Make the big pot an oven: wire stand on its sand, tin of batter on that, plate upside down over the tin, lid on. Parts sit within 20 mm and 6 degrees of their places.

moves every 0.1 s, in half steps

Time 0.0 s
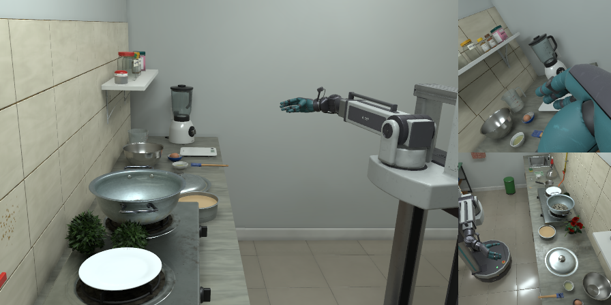C516 R573592782408531477473490596093t515490622i521603619m504605623r487605619l472601598e635584743

R498500499
B503498500
B510492500
B519483500
B527476500
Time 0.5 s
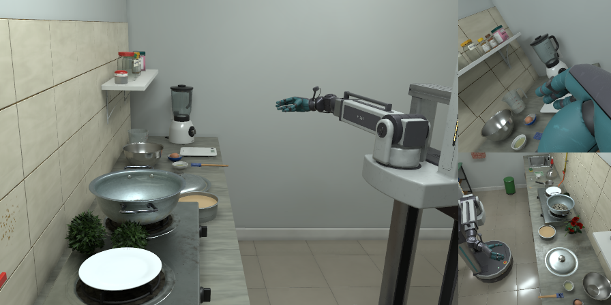C516 R566592785407531477473490596093t515490622i521603619m504605623r487605619l472601598e629584745

B534470500
R498500501 B541464500
B545460500
B547458500
B548458500
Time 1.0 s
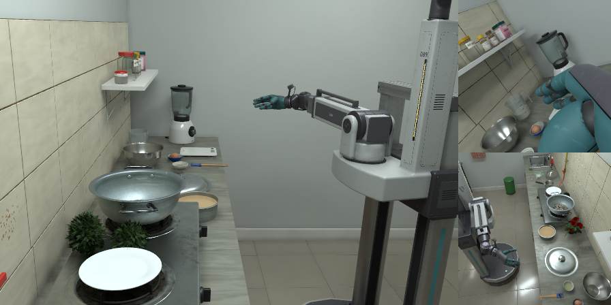C516 R538592799408531477473490596093t515490622i521603619m504605623r487605619l472601598e602584758

B545461500
B541464500
B535469500
B528475500
B520483500
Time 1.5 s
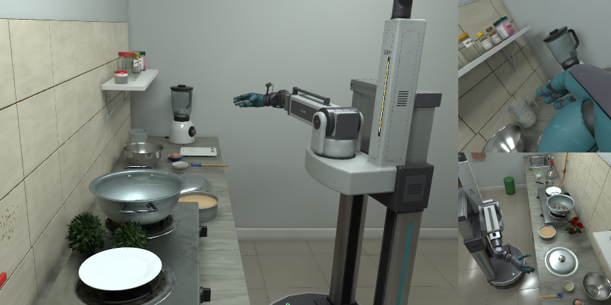C516 R514592810408531477473490596093t515490622i521603619m504605623r487605619l472601598e578584770

B511491500
hold
hold
hold
hold
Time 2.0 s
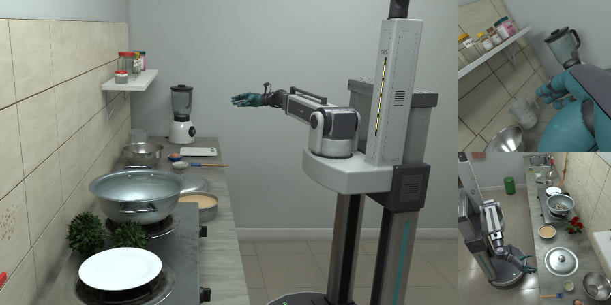C516 R513592810407530477473490596093t515490622i521603619m504605623r487605619l472601598e574584771

hold
hold
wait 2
Ri501500500r500493502l500498501
Ri502500500m501500500r500464501l501481507
Ri502500500m502500500r501442485l504457503
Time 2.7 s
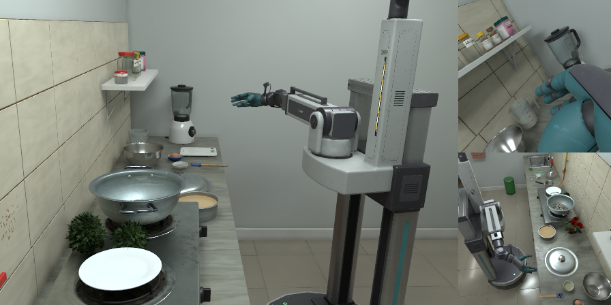C516 R513592810408531477473490596093t515490622i523603619m504605623r487583623l472591603e574584771

Rm502500500r503439464l509440482
Rr504461462l509451468
Rr503484472l507474470
Rl503492483
Rr500499494
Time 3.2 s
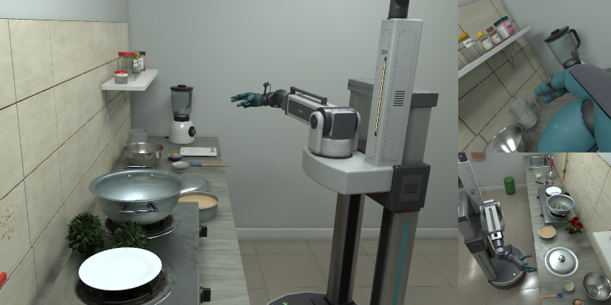C516 R513592810408531477473490596093t515490622i523603619m506605623r491532580l481533572e574584771

R491502496501498498500t500504500i500497501m500496500r500499497
R481504491503496497500t500507500i500494502m500493500l501500499
R462510482508492492500t500510500i500491503m500490500
R442520472513486486500t500511500i500492502m500489500
R426526465518482483500t500505500i500497501m500495500
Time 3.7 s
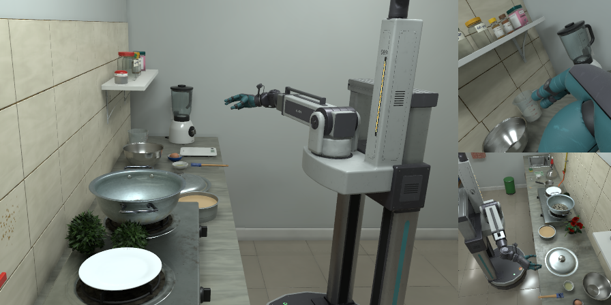C516 R503596806412540473464485592077t515502622i523594622m506593623r491531579l482532571e568584771

R418528460520480482500t500504500i500496501m500496500
R415530455520480482500t500501500i500497501m501500500
R414532453522480481500t500508500i500492501m500495500r500500498l501500499
R416534453522478481500t500499500i500499500m500499500r500500499l501500500
R419534454522478481500t500506500i500497501m500496500
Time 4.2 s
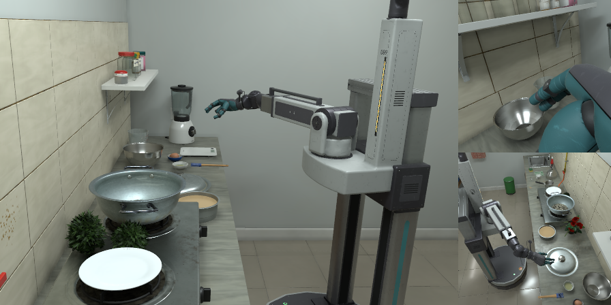C516 R480606794427560467444476579069t515506622i523589623m506590623r491532578l482532570e548586769

R420536452522478481500t500498500i500503500m500501500l500500501
R421536449522478483500
R423536447523478485500
R425536446523478485500
R424536444523478485500
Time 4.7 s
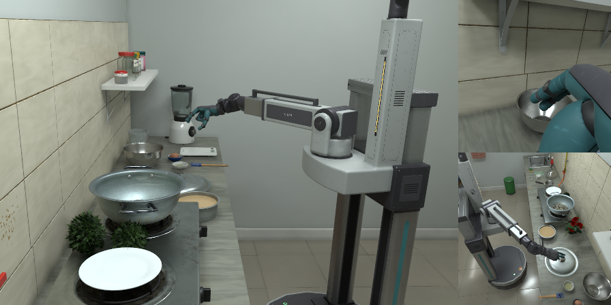C516 R460617780445577468425471559071t515505622i523591623m506590623r491531578l482532571e528588764

R427536446523478485500
R429538445523478485500
R430538443523478487500
R432538442523478487500
R432538442523478487500
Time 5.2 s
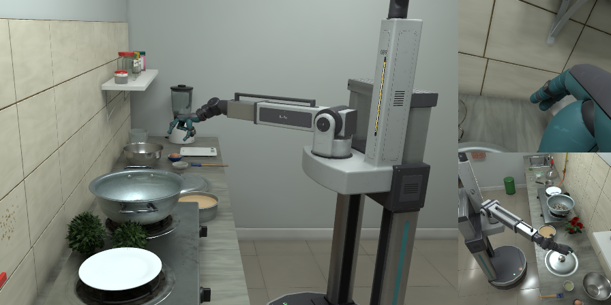C516 R441628765462590477411471535071t515505622i523591623m506590623r491531578l482532571e507592755

R434540442524478489500
R436540441524478489500
R437540439526476489500
R440538440525476491500
R440540440525478491500
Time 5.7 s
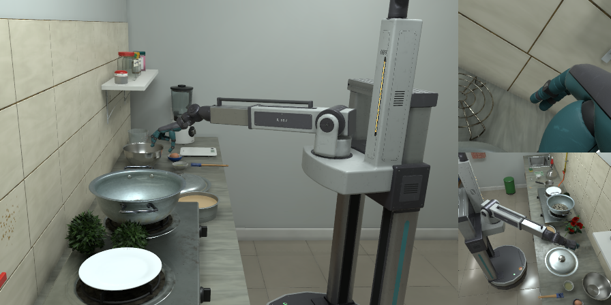C516 R426638751474596491404475511071t515505622i523591623m506590623r491531578l482532571e487597743

R442540439525478491500
R444538439525476491500
R445538438525476491500
R445540438525476493500
R447538438525476493500
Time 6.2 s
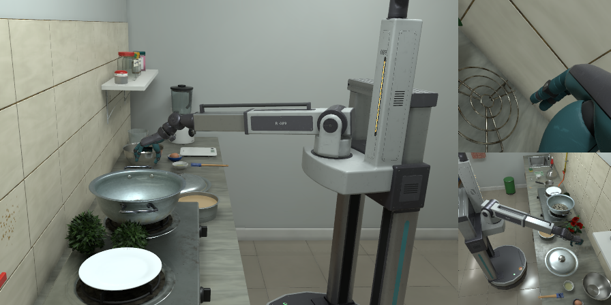C516 R409651734483598511403485481071t515505622i523591623m506590623r491531578l482532571e469603729

R450538439525476493500
R449538437525476493500
R452536441523478494500
R458534445522480496500
R468526459516484498500
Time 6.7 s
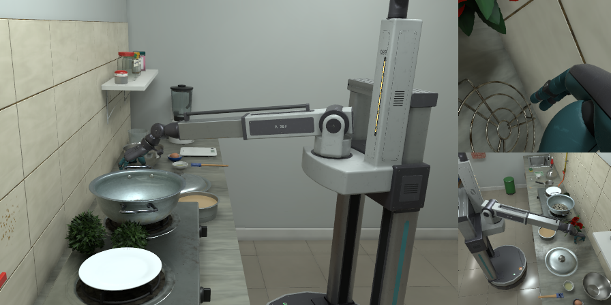C516 R396661719485594529409498460071t515505622i523591623m506591623r491531578l482532571e453609713

R480516474510490497500
R490508486506494498500
R496502493
hold
hold
R499502502
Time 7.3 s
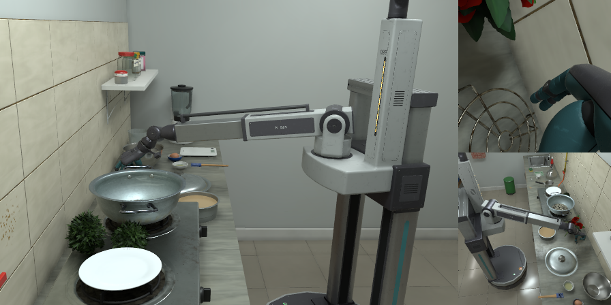C516 R394662716484593532410500456071t515505622i523591623m506591623r491531578l482532571e450611709

R497512505
R494526508500498500500
R489542513
R486554518500498500500
R488554518
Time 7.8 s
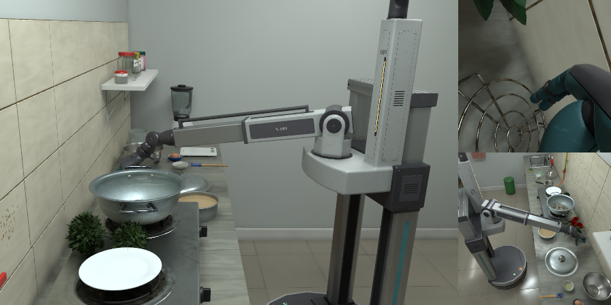C516 R392671719484593532411500455071t515505622i523591623m506591623r491531578l482532571e447619712

R492548515
R493538512
R494528510
R496514507
R496504507
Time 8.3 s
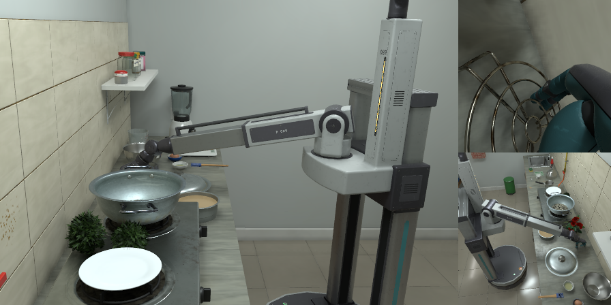C516 R391680723484593532411500455070t515505622i523591623m506591623r491531578l482532571e445627715

hold
Rt500499500
Rt500502500i500499500m500498500
Rt500505500i500495501m500495500
Ri500494500
Ri500494500m500495500
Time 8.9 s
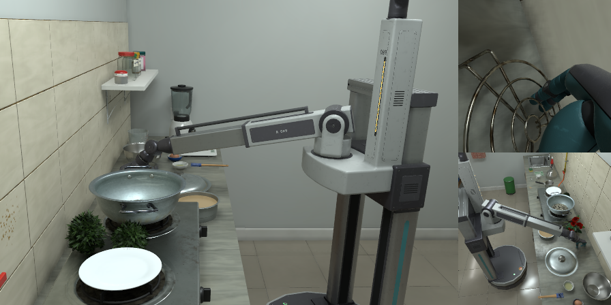C516 R390680723484593532411500455064t515508622i523587623m506587623r491531578l482532571e445627716

Rt500498500i500501500m500495500
Rm500495500
Rm500495500
Rt500505499i500495500m500498499l501500500
Rt500512499i500492500m500495499r500499496l501500497
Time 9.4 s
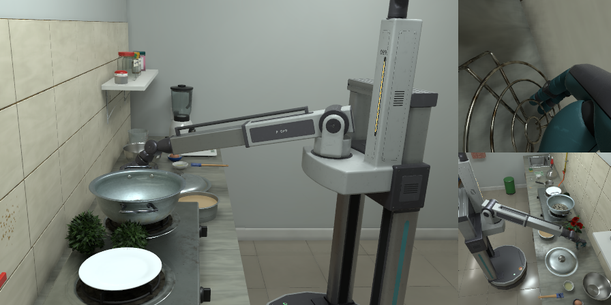C516 R390680723484593532411500455062t515508622i523586623m507584623r491531578l482532570e445627716

Rt501516498i500490500m499493498l502499496
Rt500514499i500493500m499492499r500499496
Rt500513499i500492500m500490499r500499496l502500496
Ri499493500m500490499r500499496l502500496
Rt499509499i499492500r500499496
Rt499510499m500491499r500499496l501499496
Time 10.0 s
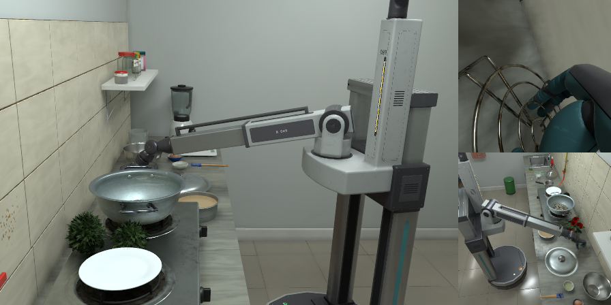C516 R390680723484593532411500455049t516515622i523579623m506579622r492530572l484531563e445627716

Rr500499496l500499496
R502490499t500512498i500494499r500499496
R504478499m500492498r500499496l500500498
R506462498r500500496l501501498
R506450498
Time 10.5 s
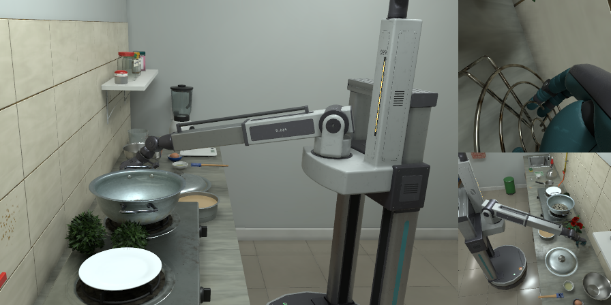C516 R391674723484593532411500455048t515516621i524578623m506580623r492528566l483530558e446623716

R505456496
R503472497t500510499i499495500m500491498r500500497
R502486499
R500496500
hold
hold
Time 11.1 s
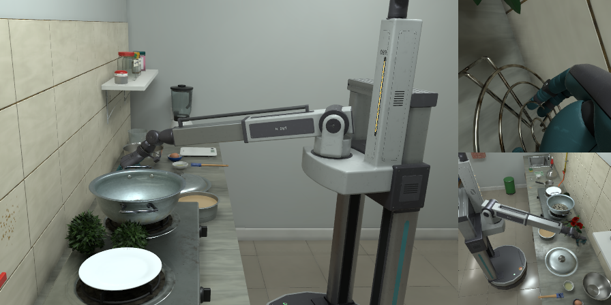C516 R392669723484593532411500455048t515516621i524579623m506580623r492529565l484531557e447617715

hold
hold
R504486501500498500500
R510470506500494500500
R517444510500490500500
R522420511500486500500
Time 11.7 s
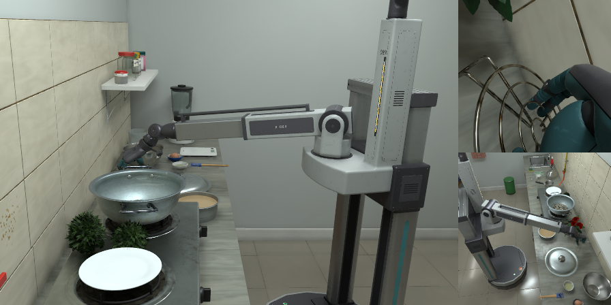C516 R395660724482593531413500450048t515516621i524579623m506580623r492529565l484531557e449611718

R525406508500482500500
R524398504499480498500
R521396492499478498500
R518398476500474500500
R517404456500472500500
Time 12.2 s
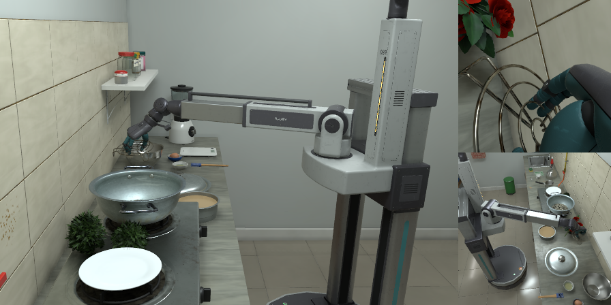C516 R401632721475593527426500432048t515516621i524579623m506580623r492529565l484531557e455587721

R516416437499472498500
R515430421499472498500
R516444410499474498500
R521458403500476500500
R523468398498478501500
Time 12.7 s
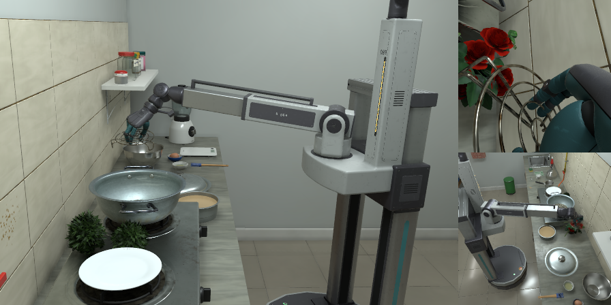C516 R406616698470593520445500417048t515516621i524579623m506580623r492529565l484531557e457572709

R525474395498478499500
R525480395499480498500
R527484395499482498500
R529486396498484501500
R529488396498484501500
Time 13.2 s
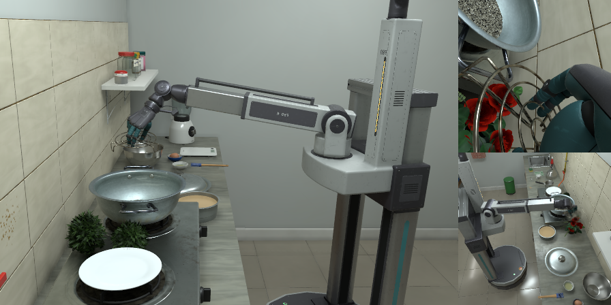C516 R414611669467593515460500408048t515516621i524579623m506580623r492529565l484531557e462568688

R531492396499484498500
R531494396499486498500
R531496396498486501500
R529496396498486501500
R529496396500486500500
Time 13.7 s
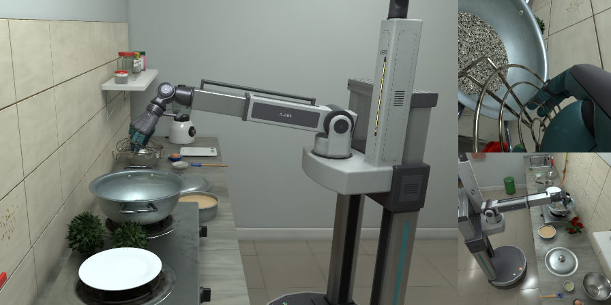C516 R422610640465593510473500404048t515516621i524579623m506580623r492529565l484531557e468566666

R527498397499488498500
R525502395498488499500t499510499i499494500m501491498
R523504396498488501500
R522504398500488500500
R516506402500488500500
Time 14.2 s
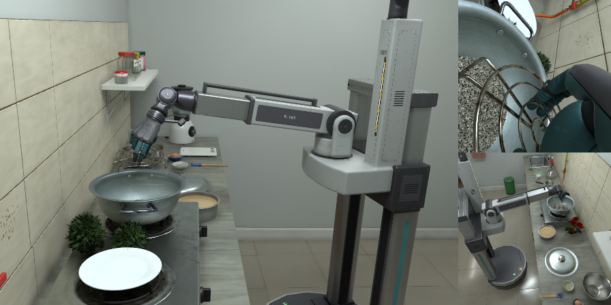C516 R429611611465593507484501401048t515516621i524579623m507580623r492529565l484531557e472567643

R511508412498490501500
R507506436498492499500
R504504462
R500502484498498501500
hold
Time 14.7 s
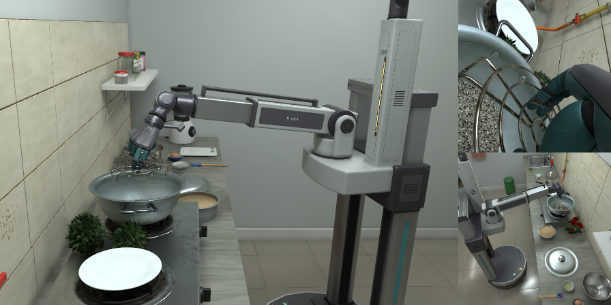C516 R430612598464593504489500401048t514516621i524579623m507580623r492529565l484531557e471568631

hold
hold
Rt501511499m499491498
hold
R497498503
hold
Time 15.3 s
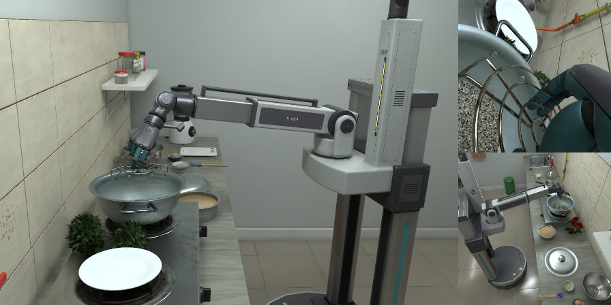C516 R430612599464593504489500401048t515516621i524579623m507580623r492529565l484531557e471568631

hold
hold
R501510502
R500526500
R500548500
R500566500
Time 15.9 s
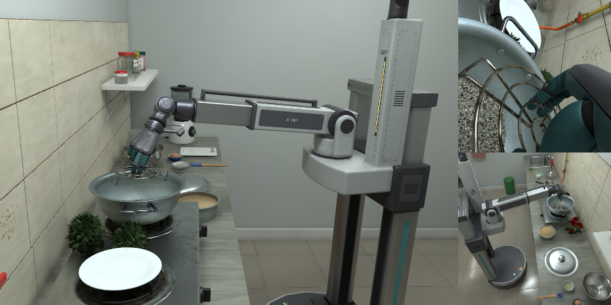C516 R430618599464593504489500401048t515516621i523579623m507580623r492529565l484531557e471573631

R502578499
R502584499
R502572499
R500558500
R500544500
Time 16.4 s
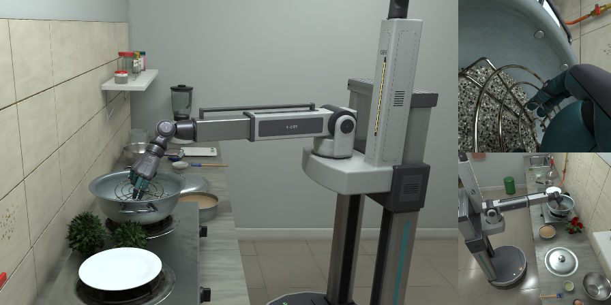C516 R430638598464593504489500401048t515516621i523579623m507580623r492529565l484531557e472590631

R501536502
R501526502
R501522502
R500512500t502511499
R498502501
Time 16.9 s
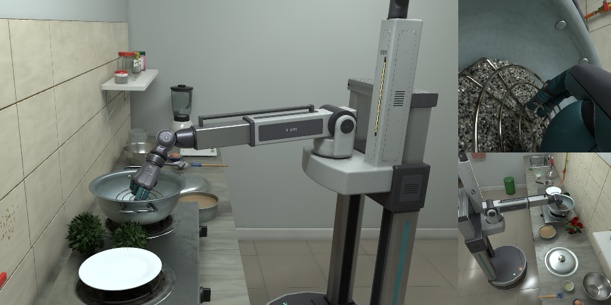C516 R431646598464593504489500401048t515516622i523579623m507579623r492529565l484531557e472597631

hold
hold
hold
Rt500507499i499496500m500495499
Rt500501500i500499500m500499500r500500499l500500501
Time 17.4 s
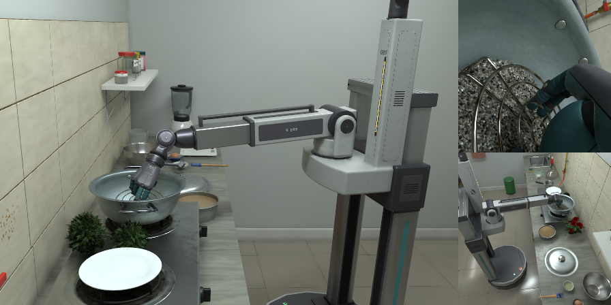C516 R430646598464593504489500401049t516516622i523579623m507579623r492529565l484531557e472597631

Rt500499500i500501500m500501500r500499500l500500499
Rr499500500l501500500
Rt500499500i500501500m500501500r500501500l501500500
Rt500499500r500501500l500500501
Rt500496500i500504500m500504500
